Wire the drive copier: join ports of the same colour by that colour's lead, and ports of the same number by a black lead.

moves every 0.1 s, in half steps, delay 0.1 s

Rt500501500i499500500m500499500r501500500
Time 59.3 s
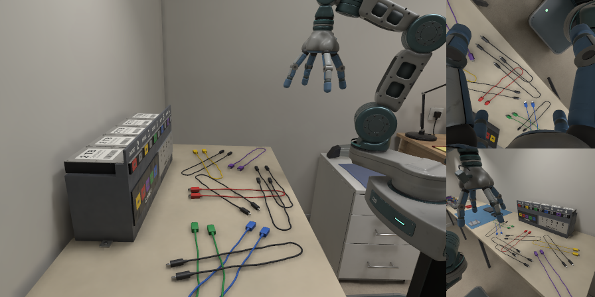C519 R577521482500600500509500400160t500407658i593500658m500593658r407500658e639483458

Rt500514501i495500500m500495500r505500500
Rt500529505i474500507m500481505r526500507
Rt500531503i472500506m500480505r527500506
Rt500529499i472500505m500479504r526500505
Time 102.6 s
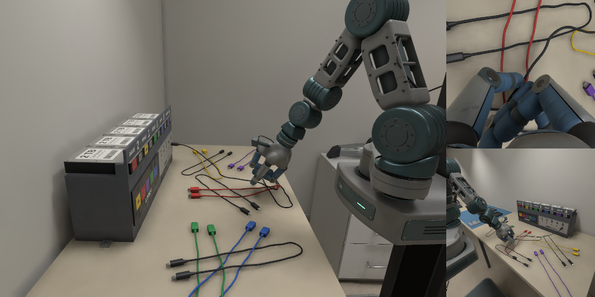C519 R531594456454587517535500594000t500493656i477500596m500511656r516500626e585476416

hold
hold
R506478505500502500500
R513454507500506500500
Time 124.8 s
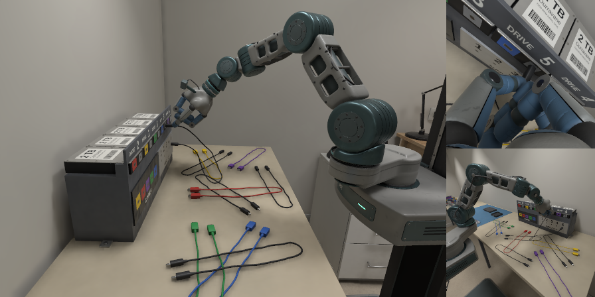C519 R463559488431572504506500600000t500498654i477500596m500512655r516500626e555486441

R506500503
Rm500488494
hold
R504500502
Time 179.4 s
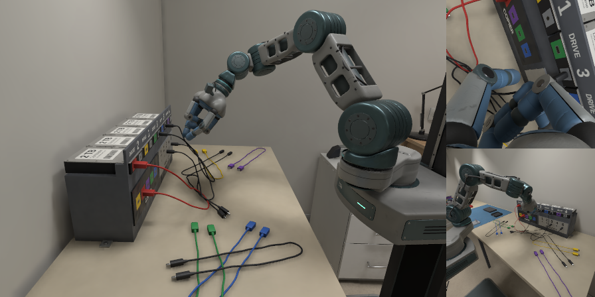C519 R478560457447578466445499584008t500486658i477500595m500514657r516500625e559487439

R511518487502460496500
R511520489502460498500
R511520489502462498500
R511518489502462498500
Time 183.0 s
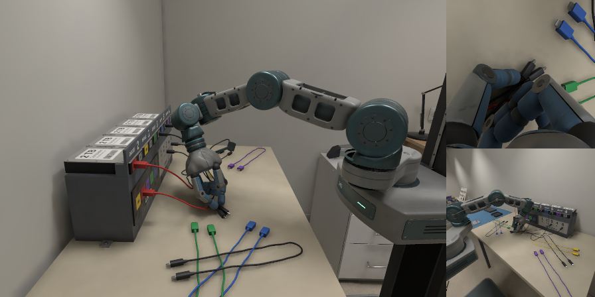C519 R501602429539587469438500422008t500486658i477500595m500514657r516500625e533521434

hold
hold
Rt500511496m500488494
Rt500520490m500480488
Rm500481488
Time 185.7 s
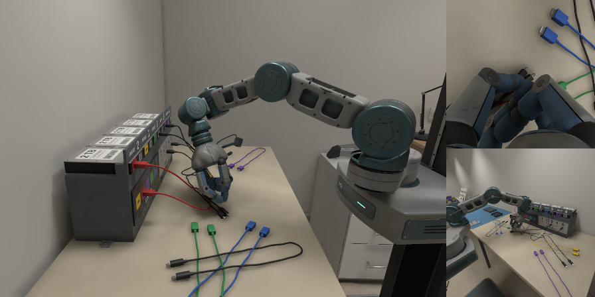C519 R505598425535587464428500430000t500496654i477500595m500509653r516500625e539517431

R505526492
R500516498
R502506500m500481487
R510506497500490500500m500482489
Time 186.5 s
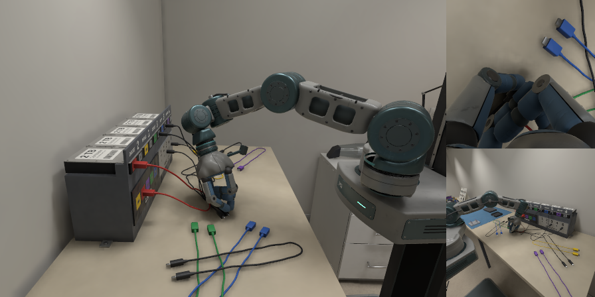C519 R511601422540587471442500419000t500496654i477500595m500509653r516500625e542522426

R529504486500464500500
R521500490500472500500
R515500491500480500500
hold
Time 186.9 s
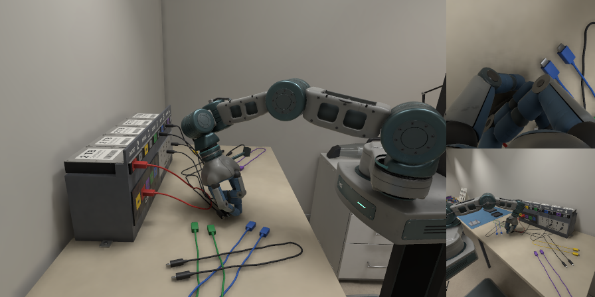C519 R516602420545587480460500408000t500496654i477500595m500509653r516500625e544525422

R500496500
R483482507
R469470511
R459474514
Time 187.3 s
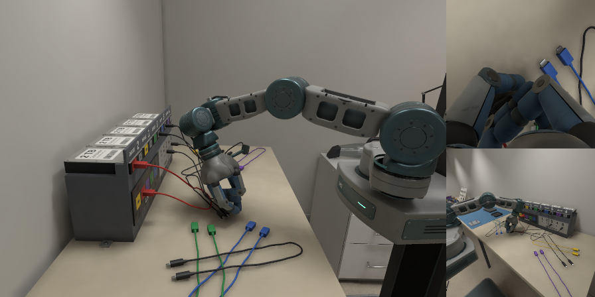C519 R513599421545587481461500408000t500496654i477500595m500509653r516500625e541522422

R459484514
R473492510
R492496503500500500500
hold
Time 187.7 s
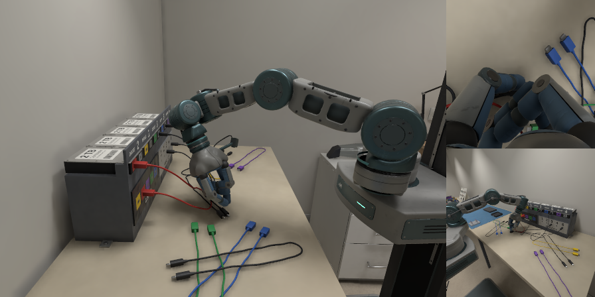C519 R507596423546587481461500408000t500496654i477500595m500509653r516500625e536519425

R500500500
Rt500493504m500505505
Rt500491504
Rt500491503
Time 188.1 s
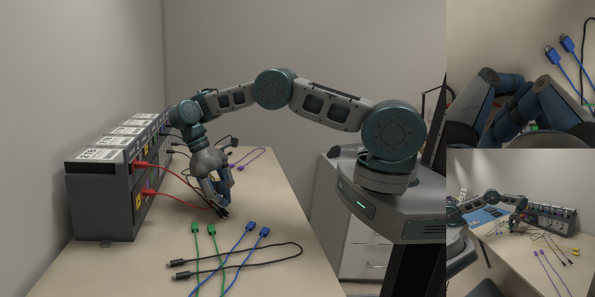C519 R507596423546587481461500408001t500491657i477500595m500511656r516500625e536519425

hold
hold
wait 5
Rt500496500m500504500
hold
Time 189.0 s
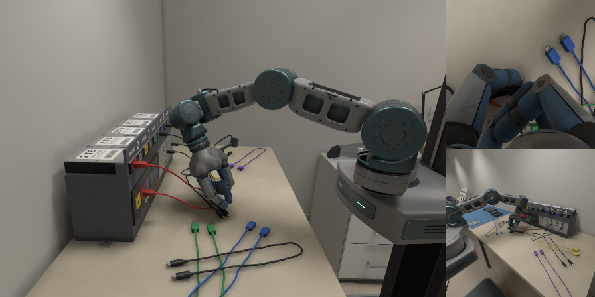C519 R507596423545587481461500408010t500485658i477500595m500514658r516500625e536519425

hold
hold
hold
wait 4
R504502498502510502500
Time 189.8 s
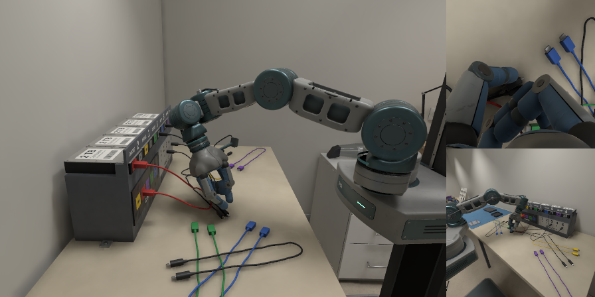C519 R507596423545587481461500408017t500482658i477500595m500518658r516500625e536519425

R506504495502520504500
R511506491503528506500
R513508491503532506500
R515508491503534506500
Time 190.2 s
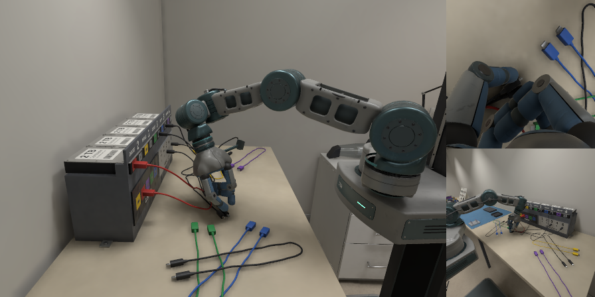C519 R509598421538589475445500417017t500482658i477500595m500518658r516500625e542520424

R513506491506534505500
R511508491506530505500e543500488
R509512493504524504500
R506518497
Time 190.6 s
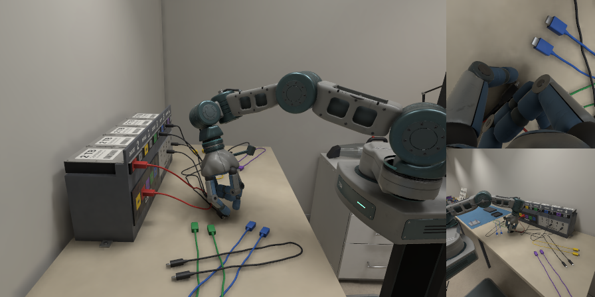C519 R511600419529591470428500431017t500482658i477500595m500518658r516500625e551520422

R502522498
R500518498500500500500
R502506500
R501502510500490500500
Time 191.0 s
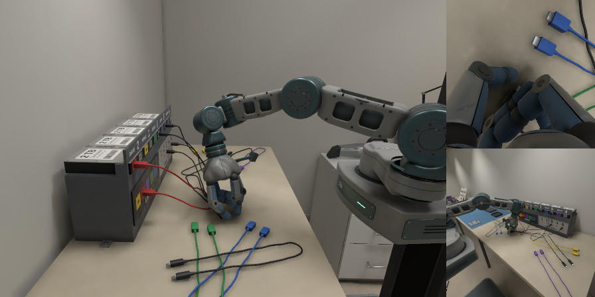C519 R511603419528591470426500432016t500482658i477500595m500518658r516500625e552523422

R500502518500478500500m500501500
R498502524500470500500
R496502524500466500500m500501499
R492502525500464500500
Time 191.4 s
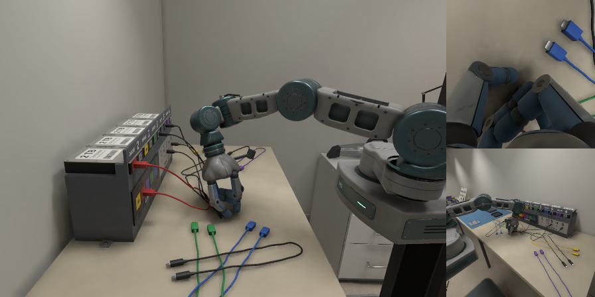C519 R511603424533591476441500419017t500483657i477500595m500518657r516500625e549525423

R488502523502466500500t500499501
R488502519502472500500t500498501
R491502513500480500500t500496502m500499501
R495502508500488500500
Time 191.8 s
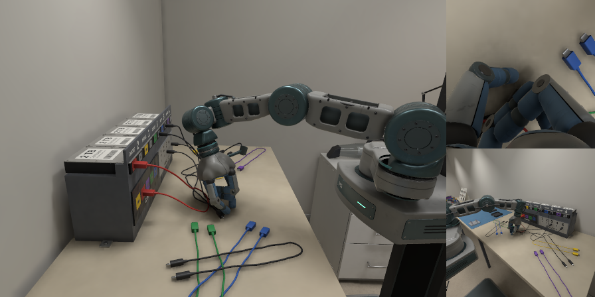C519 R509603428537591483458500409017t500483657i477500595m500519657r516500625e545528423

Rt500495502
Rt500494502
Rt500494501
R500500502
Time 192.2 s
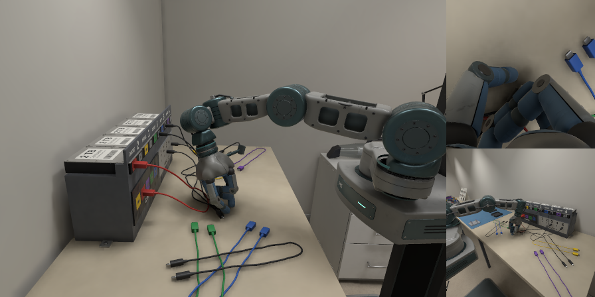C519 R509603428537591484460500408018t500481658i477500595m500518658r516500625e544528423

R498482504498504498500t500497501
R489464507498510498500t500501500
R475464516496522496500t500504499
R460476523495532492500t500504499
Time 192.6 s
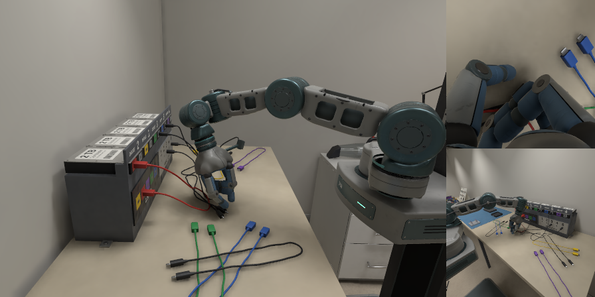C519 R507597429538590480453500412019t500479658i477500595m500518658r516500625e541521426

R451484530495536492500
R453486530495534494500
R466486523494528495500
R476490518494520497500
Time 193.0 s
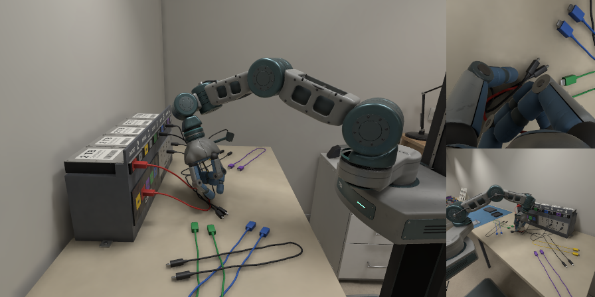C519 R497594435537587468433500426017t500482658i477500595m500518658r516500625e531511437

R487496509496512498500
R496498502500504500500
hold
hold
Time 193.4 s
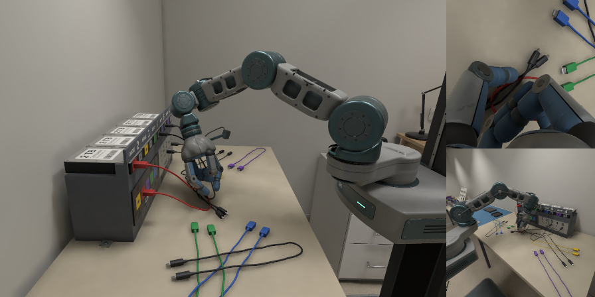C519 R496593436535587465430500429017t500482658i477500595m500518658r516500625e530509440

R505510484500492500500
R513522469500484500500
R516530459500482500500
R515532467500484500500
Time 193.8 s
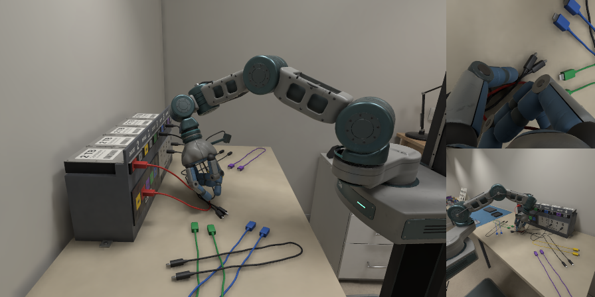C519 R498597430538587468436500423017t500482658i477500595m500518658r516500625e531514434

R512532481
R509528489
R505516494
hold
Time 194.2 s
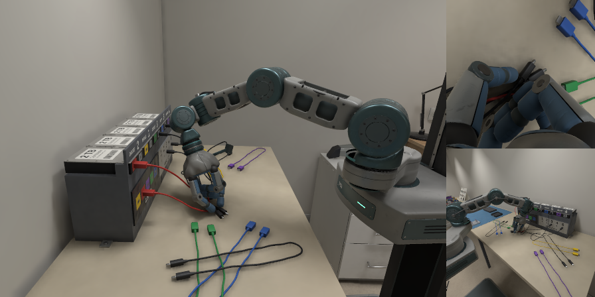C519 R500603427540587469439500420017t500482658i477500595m500518658r516500625e532519431

R500500500
hold
Rt500512498m500488497
Rt500524490m500476486
Rm500477486
Rt500519489m500482488
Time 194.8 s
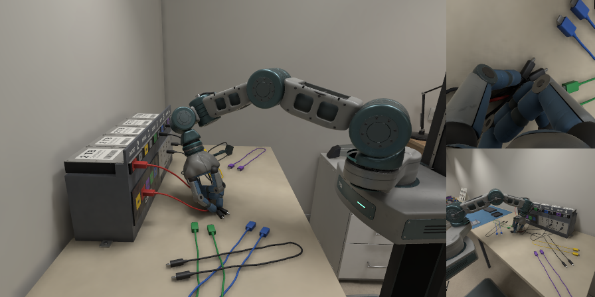C519 R500603427540587470439500421000t500492655i477500595m500510655r516500625e532519431

Rt500514492m500482488
Rt500512493
Rm500482487
hold
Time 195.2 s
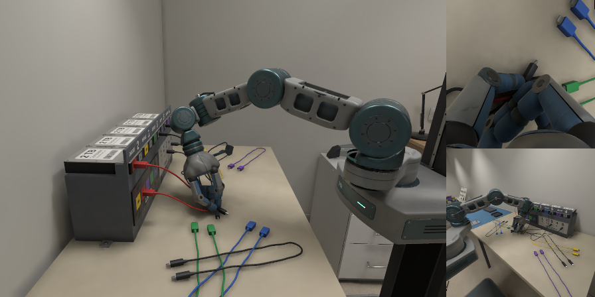C519 R500603427540587470439500421000t500495655i477500595m500510655r516500625e532519431

hold
Rt500511493
hold
Rm500481487
hold
R500498500m500490494
R502480502
R506460505
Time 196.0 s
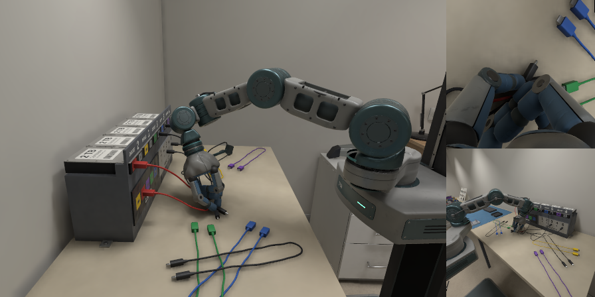C519 R500601428540587470439500421000t500495655i477500595m500510655r516500625e533518431

R507454507m500490494
R509462507
R506478505
hold
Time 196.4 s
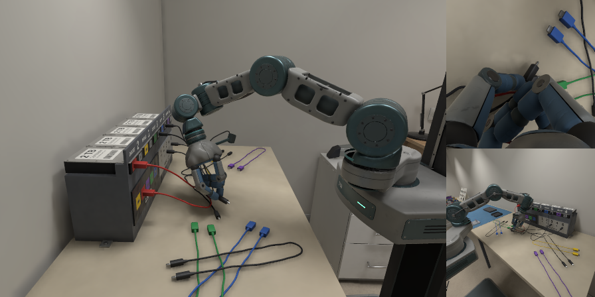C519 R501594429539587470439500421000t500495654i477500595m500511654r516500625e534511431

hold
R500500500
hold
hold
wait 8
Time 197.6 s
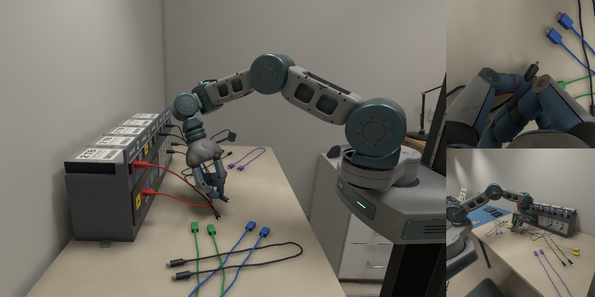C519 R501594429540587470439500421000t500496654i477500595m500511654r516500625e534511431

hold
hold
hold
Rm500490494
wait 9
R501498506500510500500
R503498512498524500500
R502496518498534498500
R502496518498536498500
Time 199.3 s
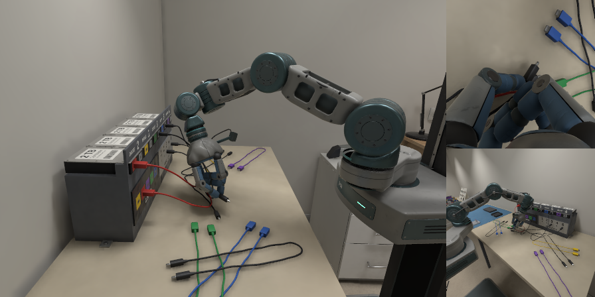C519 R502593430536586465431500428000t500496654i477500595m500511654r516500625e535508435

R502496518498538498500
R504496518498538498500
R504496520498538500500
R504496518496540500500
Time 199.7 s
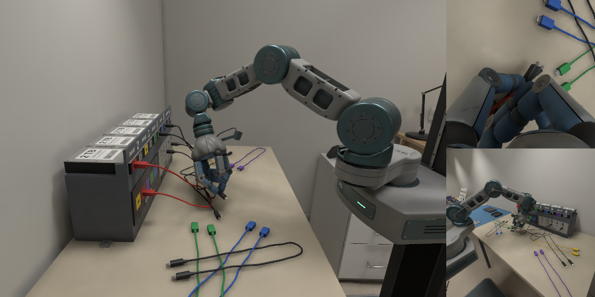C519 R502592434526585455414500450000t500496654i477500595m500511654r516500625e539504440

R505496516496540500500
R504496518498538500500
R505496516498538500500
R505496516498538500500m500490494
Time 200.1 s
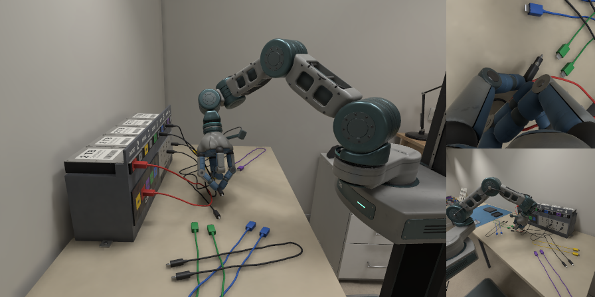C519 R503592437512585448403500477000t500496654i477500595m500511654r516500625e544500444

R504496520496538498500
R504498518496538500500
R502498520498538500500e530490505
R504498520498538500500e530494505
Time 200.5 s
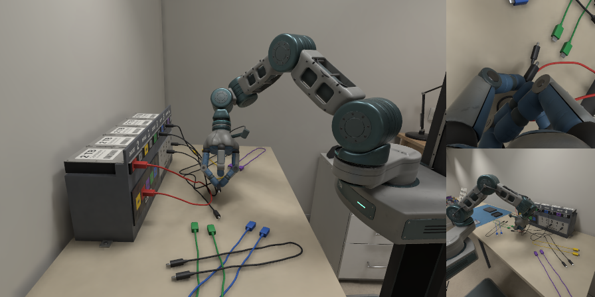C519 R503591441497583445400500505000t500496654i477500595m500511654r516500625e550498446

R504498520498538500500e530494503
R502498522498538502500e530486501
R502500522498538502500e528486500
R502502526498540500500
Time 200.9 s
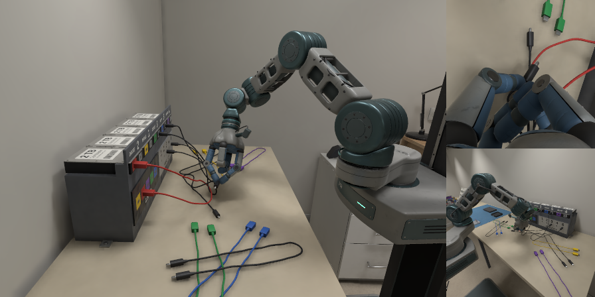C519 R503591446481582447406500533000t500496654i477500595m500511654r516500625e556495446

R502502526498540500500
R502502526498538502500
R500502528498538502500
R500504528498538502500
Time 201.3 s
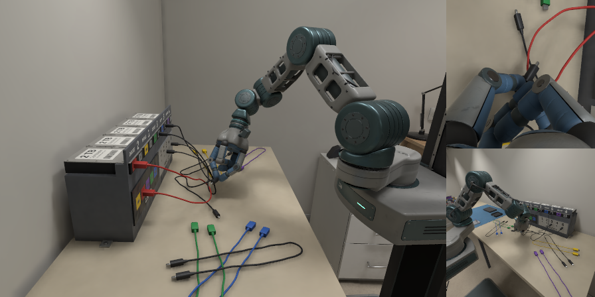C519 R503591451466581453419500559000t500496654i477500595m500511654r516500625e561493447

R500504528498538502500
R500504528498538502500
R499504530498538502500
R499504530500540502500
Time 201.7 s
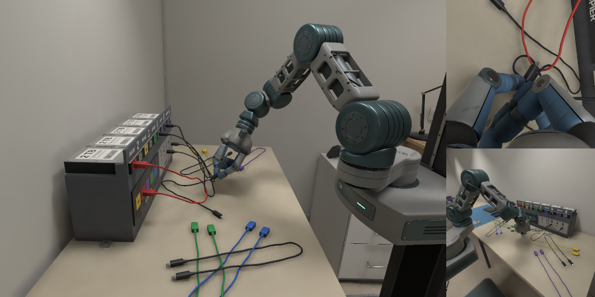C519 R502592458453580463439500579000t500496654i477500595m500511654r516500625e565492446

R500504528500540502500
R500504528500538502500
R502502528500538502500
R508496527500538502500
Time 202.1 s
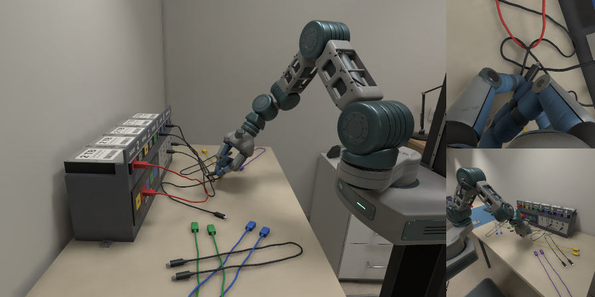C519 R502593465443579478464500593000t500496654i477500595m500511654r516500625e568489444

R530478519500538502500e535476465
R543460512500536502500
R512450501500530502500
R462454499500524502500
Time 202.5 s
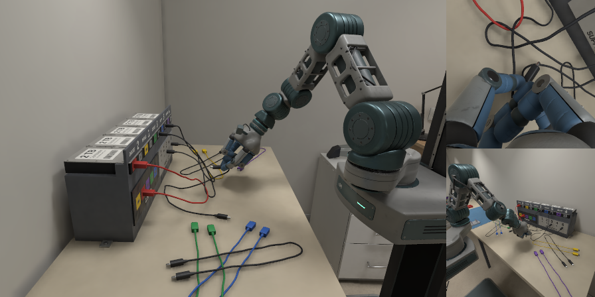C519 R508587469438578494490500600000t500496654i477500595m500511654r516500625e574483435

R424470499500514500500
R412484500500508500500
R412494500
R420498499
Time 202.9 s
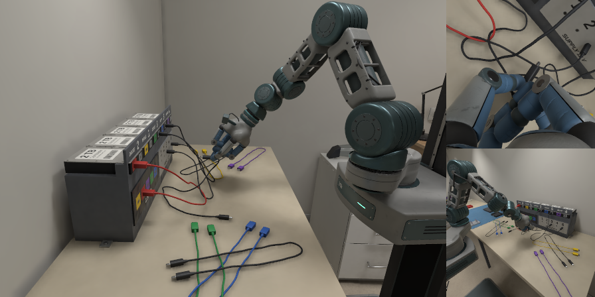C519 R492582469437578500500500600000t500496654i477500595m500511654r516500625e566483432

R428500502
R432502502
R432504502
R436504498
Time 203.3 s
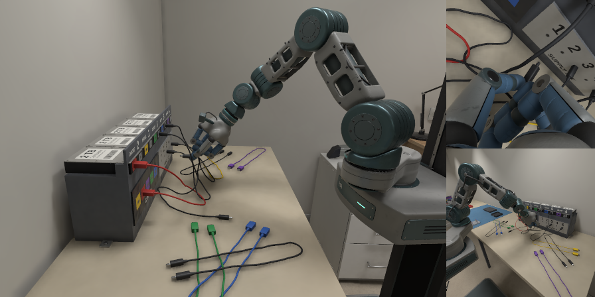C519 R477582469437578500500501600000t500496654i477500595m500511654r516500625e557487434

R455502488e476516494
R474500476e490506481
R490498479e499500484
Re501498494
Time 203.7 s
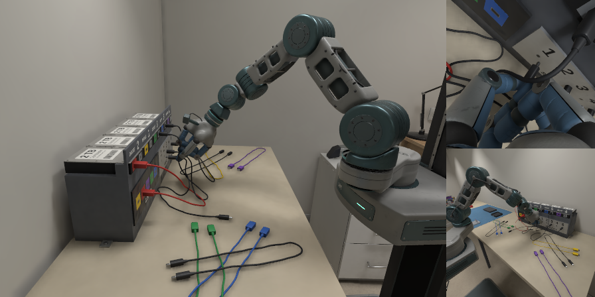C519 R468582466437578500500500600000t500496654i477500595m500511654r516500625e554488433

hold
hold
R496506500500500498500
R490510501
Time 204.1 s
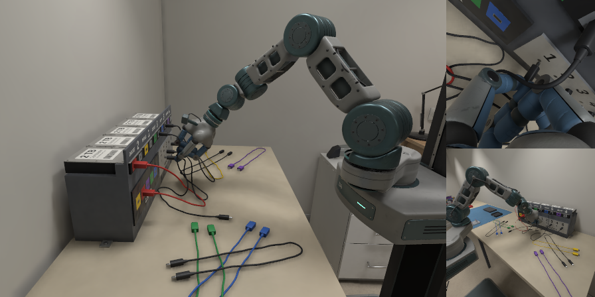C519 R468582466437578500500500600000t500496654i477500595m500511654r516500625e553489433

R488512505500502498500
R490510505
R494506503
hold
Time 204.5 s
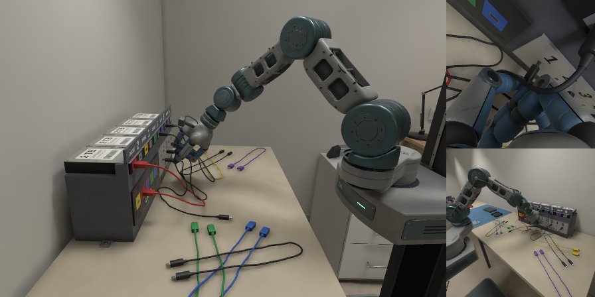C519 R465585466438578501501500600000t500496654i477500595m500511654r516500625e551490434

hold
R500500500
Rm500480487
R498498498
R494498497
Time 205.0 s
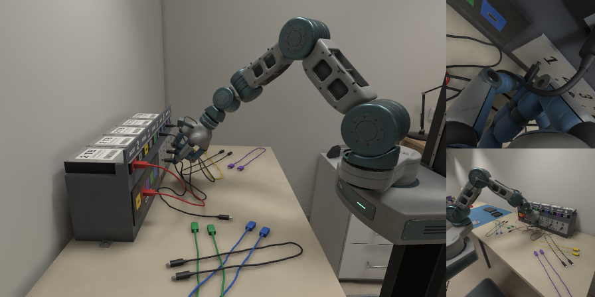C519 R465585467438578501501500600000t500496654i477500595m500511654r516500625e551490434

R490498497
R484498499
R476498496m500478485
R470498493
